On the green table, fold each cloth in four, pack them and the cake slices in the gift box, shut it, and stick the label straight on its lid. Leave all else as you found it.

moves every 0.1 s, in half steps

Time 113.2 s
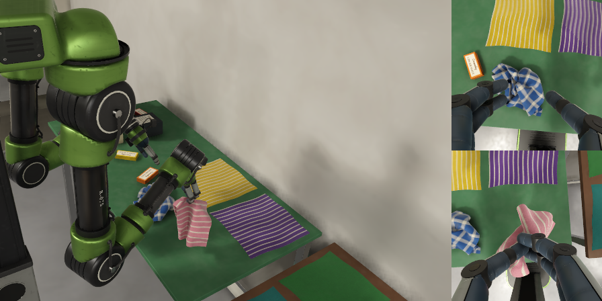C531 R490702508524595519560500420000t500494641i512496644m488502646e441677417 L450704566537588528560500420050t500534645i512468646m488467647e369676497

B499528500
B500532500
B500536500
B499539500
B499543500
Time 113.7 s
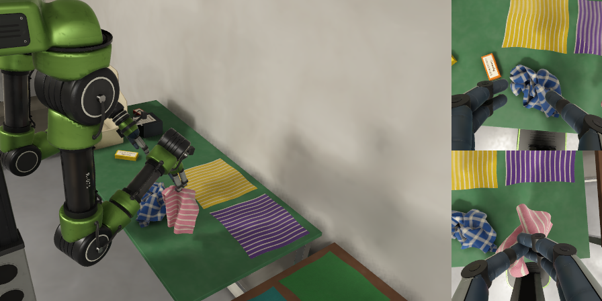C531 R480702521524595518560500420000t500494641i512496644m488502646e430677431 L440704578537588528560500420050t500534645i512468646m488467647e358676511

B500547500
B500550500
B499553500
B499556500
B499559500
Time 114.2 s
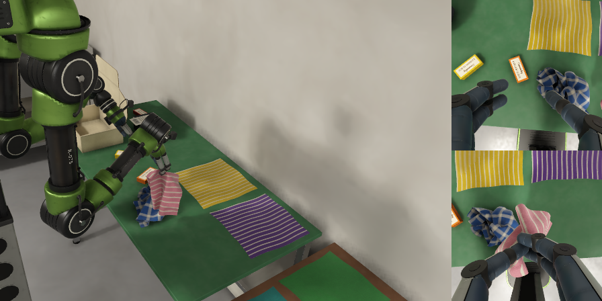C531 R462702545524595518560500420000t500494641i512496644m488502646e413677453 L422704602537588528560500420050t500534645i512468646m488467647e341676534

B499561500
B499563500
B499565500
B499567500
B499568500
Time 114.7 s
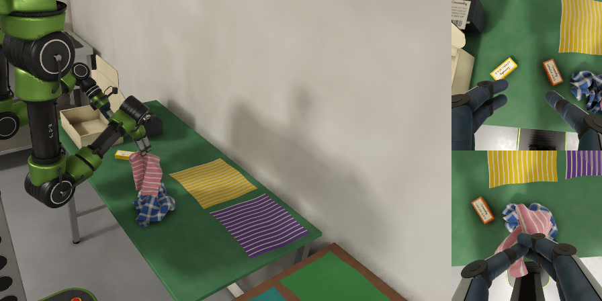C531 R441702573524595518560500420000t500494641i512496644m488502646e392677481 L401704630537588528560500420050t500534645i512468646m488467647e320676561

B499568500
B499569500
B499570500
B499570500
B499569500
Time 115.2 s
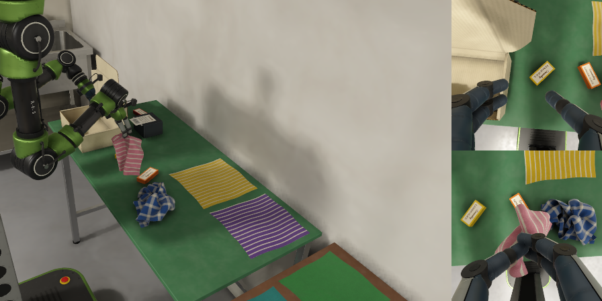C531 R418702603524595518560500420000t500494641i512496644m488502646e369677511 L378704661537588528560500420050t500534645i512468646m488467647e297676592

B500569500
B500569500
B499568500
B499566500
B499564500
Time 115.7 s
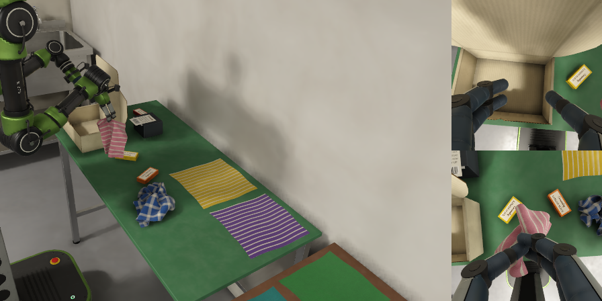C531 R396702633524595518560500420000t500494641i512496644m488502646e347677541 L356704691537588528560500420050t500534645i512468646m488467647e275676621

B499562500
B499560500
B499558500
B499555500
B500552500
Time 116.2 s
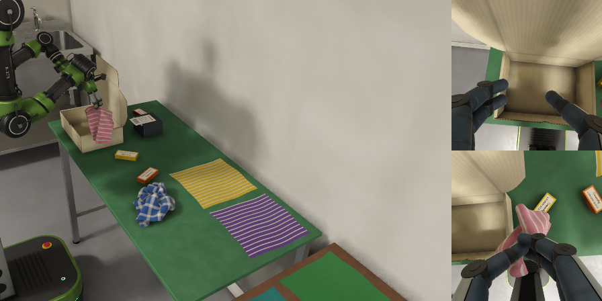C531 R376702659525595518560500420000t500494641i512496644m488502646e327677567 L336704716537588528560500420050t500534645i512468646m488467647e255676647

B500549500
B499546500
B499542500
B500539500
B500535500
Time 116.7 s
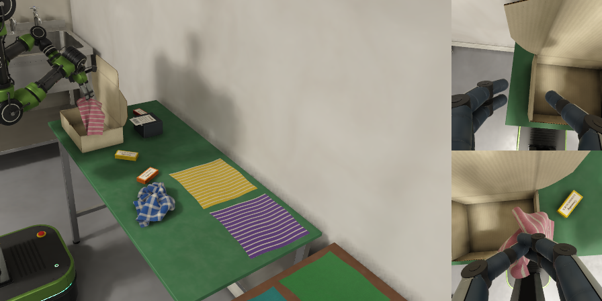C531 R361702678525595518560500420000t500494641i512496644m488502646e313677586 L322704736537588528560500420050t500534645i512468646m488467647e241676667

B499531500
B499526500
R500498494 B500522500
B500518500
B500514500
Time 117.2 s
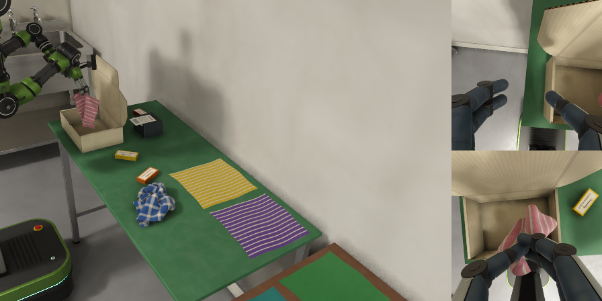C531 R353701689525595518560500420000t500494641i512496644m488502646e304677597 L313704747537588528560500420050t500534645i512468646m488467647e232676678

B500509500
B500504500
hold
hold
hold
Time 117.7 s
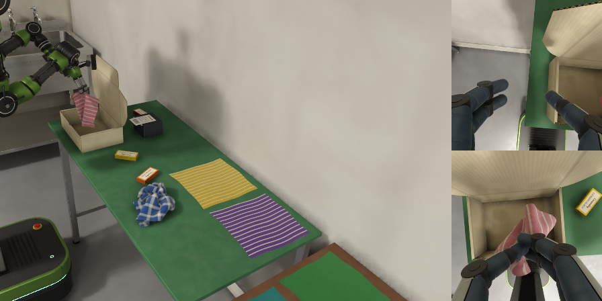C531 R352702691524595518560500420000t500494641i512496644m488502646e303677599 L312704749537588528560500420050t500534645i512468646m488467647e231676680

hold
hold
hold
hold
hold
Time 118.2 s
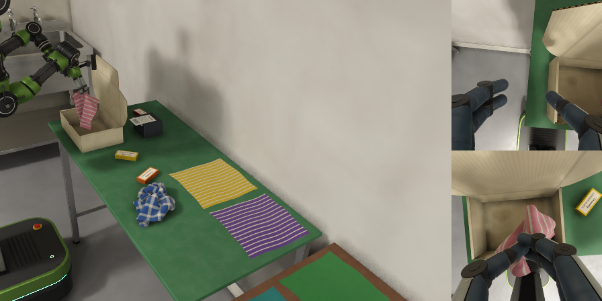C531 R352702691524595518560500420000t500494641i512496644m488502646e303677599 L312704749537588528560500420050t500534645i512468646m488467647e231676680

hold
hold
hold
hold
hold
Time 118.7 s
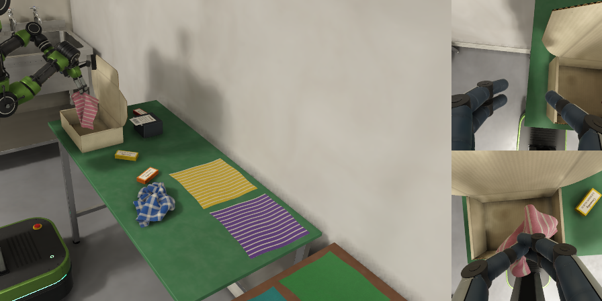C531 R352702691524595518560500420000t500494641i512496644m488502646e303677599 L312704749537588528560500420050t500534645i512468646m488467647e231676680

hold
hold
hold
hold
hold
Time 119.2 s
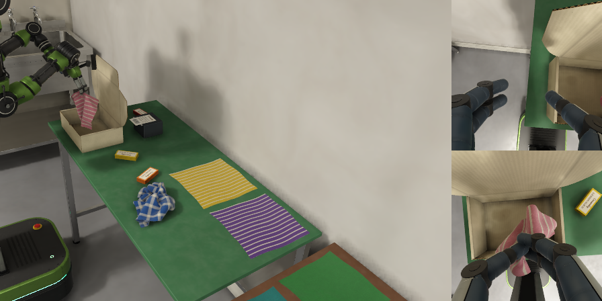C531 R352702691524595518560500420000t500494641i512496644m488502646e303677599 L312704749537588528560500420050t500534645i512468646m488467647e231676680

hold
hold
hold
hold
hold
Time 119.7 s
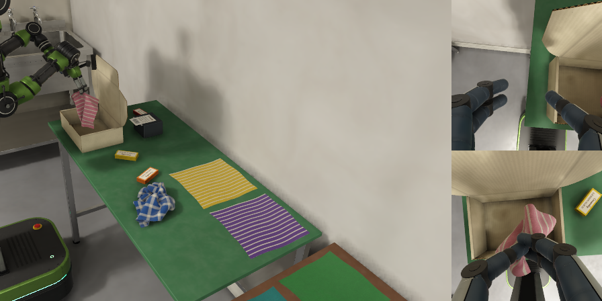C531 R352702691524595518560500420000t500494641i512496644m488502646e303677599 L312704749537588528560500420050t500534645i512468646m488467647e231676680

hold
hold
hold
hold
hold
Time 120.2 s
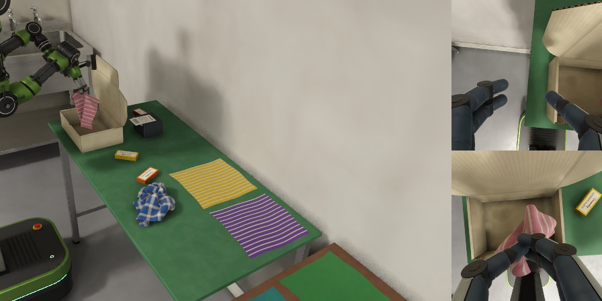C531 R352702691524595518560500420000t500494641i512496644m488502646e303677599 L312704749537588528560500420050t500534645i512468646m488467647e231676680

hold
hold
hold
hold
hold
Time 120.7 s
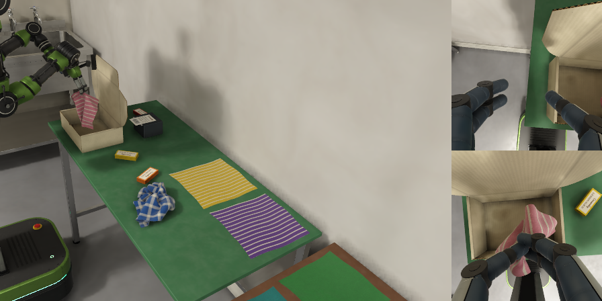C531 R352702691524595518560500420000t500494641i512496644m488502646e303677599 L312704749537588528560500420050t500534645i512468646m488467647e231676680

hold
R500502503500496497500 L497500497507504499500t500498500i500502500m500503500
R501508507499490496500 L497502497513510499500t500495500i500505500m500505500
R502514511498480491500 L496504496523518498500m500505500
R504518516496474487500 L496504496530524497500t500495500i500505500m500505500
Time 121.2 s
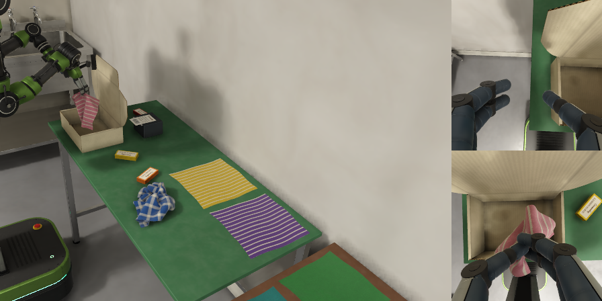C531 R352703692526595519564498423000t500494641i512496644m488502646e304677600 L312704749539586532556505417042t500530645i512471647m488470647e230675678

R505522520498472486500 L496506496536528497500t500494499i500505499m500506499
R506522522498470486500 L496506496537528496500t500498500i500502500m500503500
R506524522498470486500 L496506496540528496500t500493499i500505499m500506499
R506522522496470484500 L496506496540528496500t500501500i500499500m500499500
R507522523496468484500 L496506496538530497500m500499500
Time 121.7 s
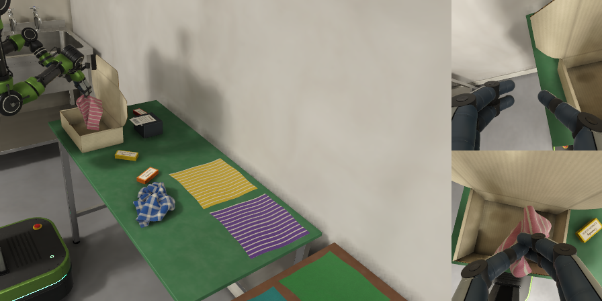C531 R354708698532592523579488440000t500494641i512496644m488502646e306677603 L312706748550573546537530412032t500524645i512475646m488476646e224673672

R507524523494466484500 L494506497537532499500t500504501i500498501
R507524526492464483500 L494506497535532500500
R507524526491464484500 L494508497535532500500
R507522526491464484500 L496508496535532500500
R507522526489466483500 L496508498535532500500
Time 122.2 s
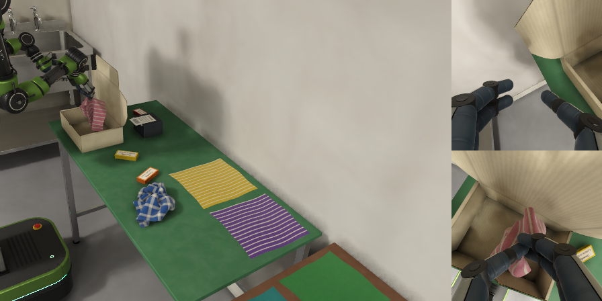C531 R356713703536590527589476461000t500494641i512496644m488502646e309677608 L311707748561561550518551416036t500528646i512474647m488475646e221671668

R506522524489466483500 L494506497534532502500
R507522523489466483500 L496506498534532502500
R509520522491464484500 L496506498534532502500
R509520519488464484500 L496506498535532503500
R509518519488466484500 L496506498531530504500
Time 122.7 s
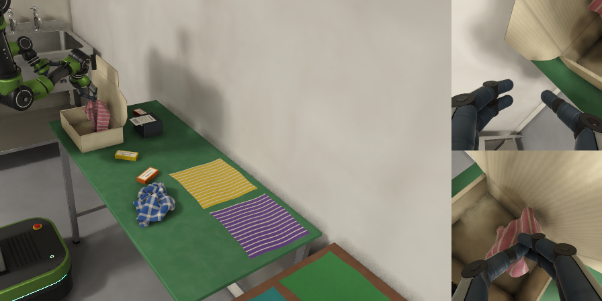C531 R358718708540587530592461490000t500494641i512496644m488502646e312677614 L311708748573549548497572431036t500528646i512474647m488475646e220670664

R509518516487468485500 L496504498520520504500
L497500497510510502500
hold
R500500500499496499500
L499498499
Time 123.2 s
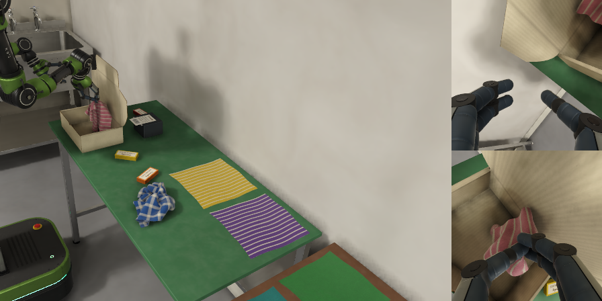C531 R359720710541586530590456503000t500494641i512496644m488502646e313676618 L311709748576547546492576436036t500528646i512474647m488475646e220669663

hold
hold
hold
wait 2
L497498500
hold
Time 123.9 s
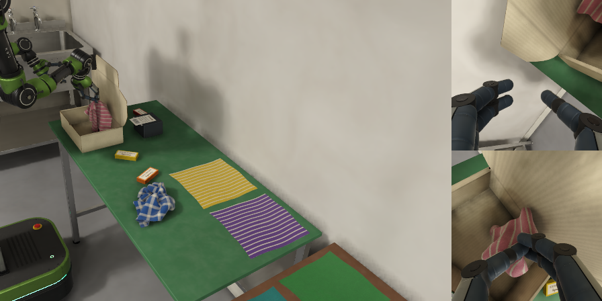C531 R359720710541586530590456503000t500494641i512496644m488502646e314676618 L311709748576547546492576436036t500528646i512474647m488475646e220670664

hold
hold
R500502500499496499500 L503500506506506500500
R500504503496492496500 L506502513510512502500
R501506507493486493500 L512504525518522502500
R502508509492480491500 L514504533524528505500
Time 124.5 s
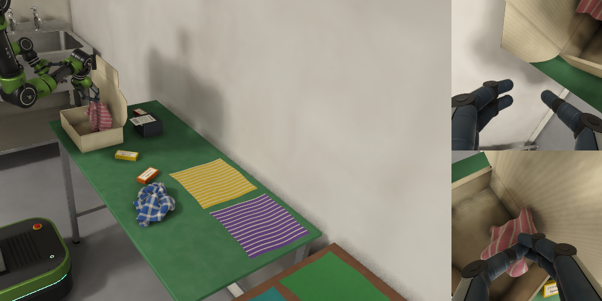C531 R360721711541586530589455507000t500494641i512496644m488502646e314676619 L312709750578545543487579441036t500528646i512474647m488475646e222671665

R504510510491476490500 L515504537528534507500
R505510509489476488500 L515506537529534506500
R505510509489476488500 L514504536529536506500
R504510507488476490500 L514504533529534506500
R504510507489476491500 L511504530529534508500
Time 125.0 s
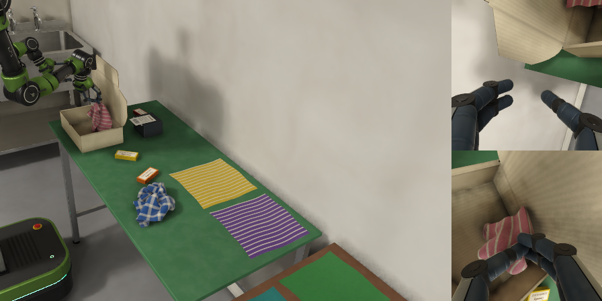C531 R361723713543585531583450524000t500494641i512496644m488502646e315676623 L315710757585541533473588461036t500528646i512474647m488475646e229674672

R504510507490480492500 L513504529529534508500
R505510506490482492500 L513504529529536508500
R505512506492484494500 L512504527529536508500
R505512506492484494500 L510504526527536508500
R504512504492484494500 L510504523528536510500
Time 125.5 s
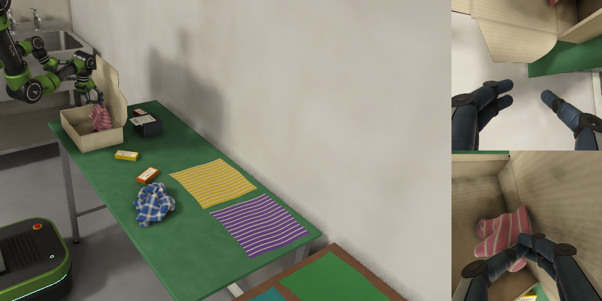C531 R362726715543585531575448541000t500494641i512496644m488502646e316675626 L318711764590540517461592492036t500528646i512474647m488475646e234676680

R503510503492484494500 L509504522528536510500
R501512501493486495500 L509502519528536510500
R500512500494488497500 L508502517528536510500
R499514499 L506502516526536511500
R497514497497496500500 L505502514526534511500
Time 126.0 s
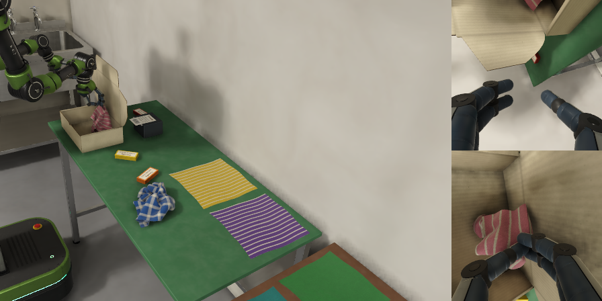C531 R363729716542585531569448550000t500494641i512496644m488502646e317674628 L320712768589545501456587522036t500528646i512474647m488475646e238677688

R497514497497498503500 L506502513526534511500
R496514496497500503500 L507502510526536511500
R495516494498500504500 L505502509526536514500
R495516494498500504500 L504502507526536514500
R493518493497500506500 L503502506526536514500
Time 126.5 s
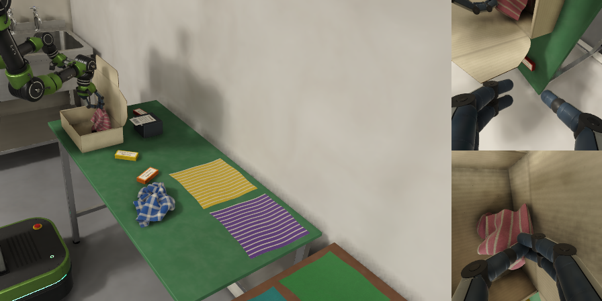C531 R362732716540587530570450552000t500494641i512496644m488502646e317674629 L322714771583554487458576549036t500528646i512474647m488475646e241677694

R490520492496500504500 L501502501525536512500
R489520491495500507500 L500502500526536514500
R486522488495500507500 L500502497525536515500
R484522485495500507500 L500502494525536515500
R482524484495500507500 L500502494525534515500
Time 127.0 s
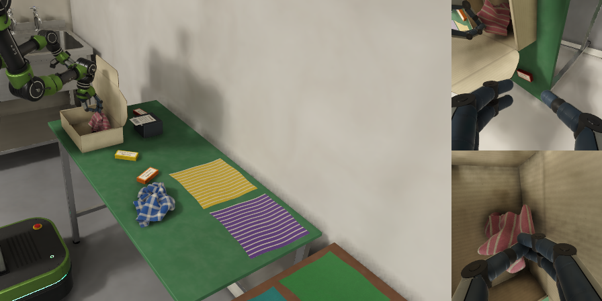C531 R360737714536589527572455553000t500494641i512496644m488502646e317674629 L322715771572566477467561572036t500528646i512474647m488475646e243677697

R481526485494500508500 L499502493525534515500
R480526484494500508500 L499502493525536515500
R481526485494500508500 L498502491525536515500
R482524484494500508500 L496502490525536518500
R484526485494500508500 L495502488525534518500
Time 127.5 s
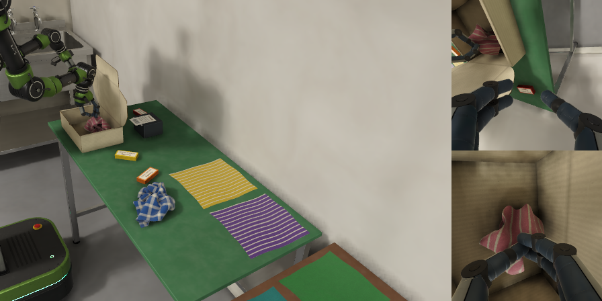C531 R356742711532592523574461555000t500494641i512496644m488502646e317674629 L321716770559576473481545587036t500528646i512474647m488475646e244677698

R482524486494500508500 L495500486525534518500
R482524486494500508500 L494500481525534518500
R482524486494500508500 L493502477523534519500
R484524485494500508500 L491504476523534519500
R484524485494500508500 L491504476525534521500
